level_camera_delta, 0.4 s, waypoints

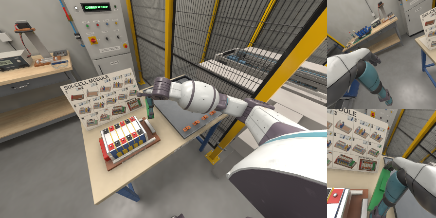R -94 500 504, -20 98 -3, -19 -1 98, 119, tips 22 -27 144, 30 142 147, 6 142 148. L -626 288 -7, 0 100 1, 74 0 -67, 119, tips 21 13 152, 30 -130 154, 6 -130 154. Base. Head -28 46. Camera 617, 0 72 70, 100 0 0

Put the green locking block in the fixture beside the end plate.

R492503429499471500500t498514504i499480506m500489502 L500499500500500500500t500500500 B500500500
